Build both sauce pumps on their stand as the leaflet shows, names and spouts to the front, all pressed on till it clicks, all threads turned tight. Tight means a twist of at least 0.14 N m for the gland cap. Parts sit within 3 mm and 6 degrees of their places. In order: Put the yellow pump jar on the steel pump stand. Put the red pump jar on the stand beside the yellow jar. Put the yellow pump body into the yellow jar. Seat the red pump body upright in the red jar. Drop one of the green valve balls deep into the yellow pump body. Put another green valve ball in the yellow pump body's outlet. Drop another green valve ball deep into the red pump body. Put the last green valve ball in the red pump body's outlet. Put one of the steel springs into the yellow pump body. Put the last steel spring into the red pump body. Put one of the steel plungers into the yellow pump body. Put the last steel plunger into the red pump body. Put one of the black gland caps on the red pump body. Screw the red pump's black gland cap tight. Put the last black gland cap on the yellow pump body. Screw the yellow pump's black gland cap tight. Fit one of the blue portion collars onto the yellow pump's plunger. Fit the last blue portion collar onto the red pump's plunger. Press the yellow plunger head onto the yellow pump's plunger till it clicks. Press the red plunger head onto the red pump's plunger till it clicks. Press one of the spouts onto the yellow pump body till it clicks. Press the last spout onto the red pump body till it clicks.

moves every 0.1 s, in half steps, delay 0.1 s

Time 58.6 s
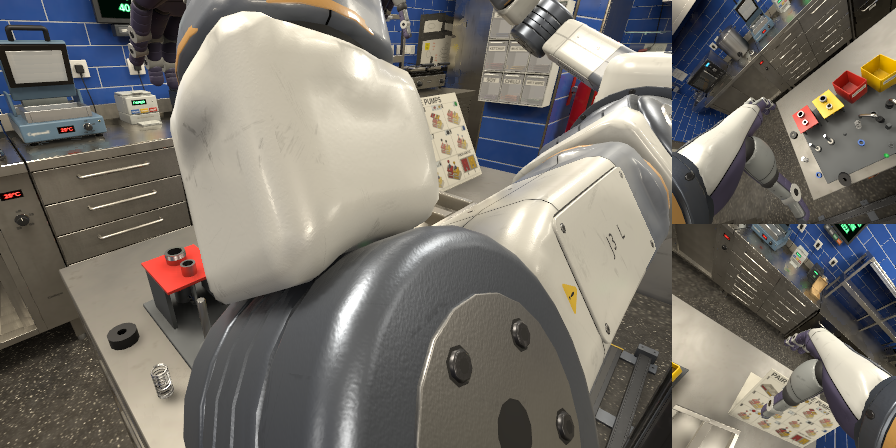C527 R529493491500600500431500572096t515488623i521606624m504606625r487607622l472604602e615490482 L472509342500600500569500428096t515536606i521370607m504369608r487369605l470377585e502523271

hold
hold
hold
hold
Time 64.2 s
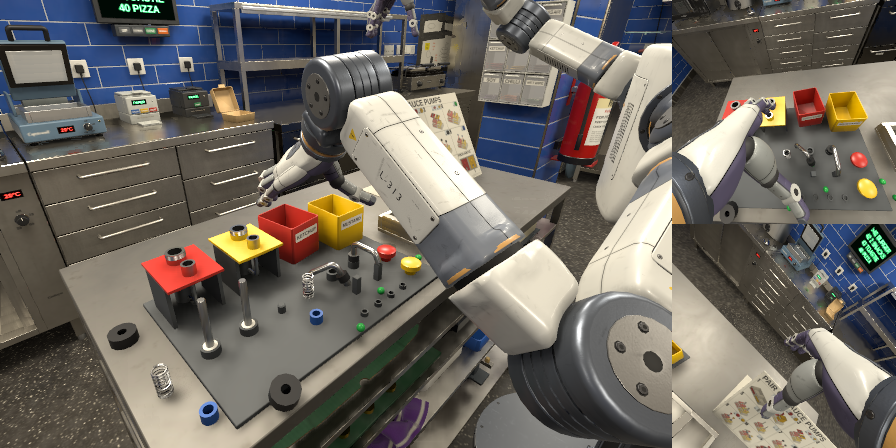C527 R534492499500600500414500552096t515488623i521606624m504606625r487607622l472604602e619490513 L494554384529589535588490453096t515536606i521370607m504369608r487369605l470377585e546553301

L508516601499514504500e460488550
L511514596495514505500e461482548
L515512593496512507500e461478550
L515510589494512508500e463474547
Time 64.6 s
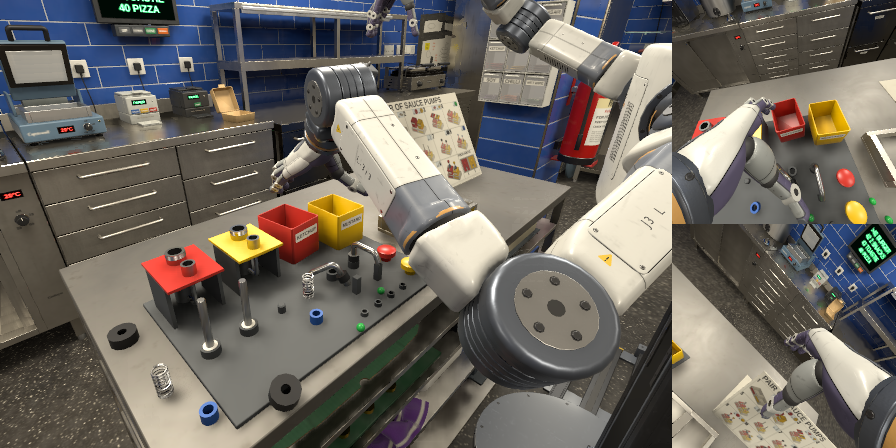C527 R534492499500600500414500552096t515488623i521606624m504606625r487607622l472604602e619489513 L495558404530590531583491445096t515536606i521370607m504369608r487369605l470377585e538550311

L518508582492514510500e466468544
L516508574490512511500e468464544
L516508566491510513500e473462538
L514508560491510513500e475460538
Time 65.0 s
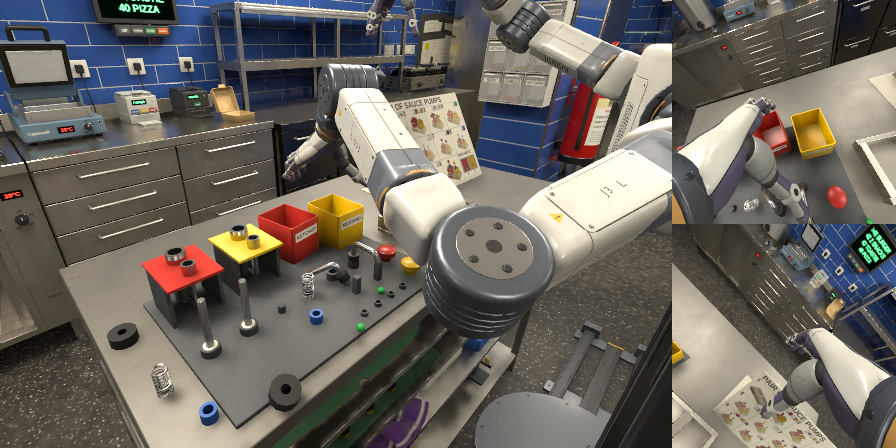C527 R534492499500600500414500552096t515488623i521606624m504606625r487607622l472604602e619489513 L498560420527594523578493438096t515536606i521370607m504369608r487369605l470377585e531544321

L512506553491510513500e477460539
L510506547489510513500e480458534
L508506539490508515500e484458531
L504506532491506515500e487462528
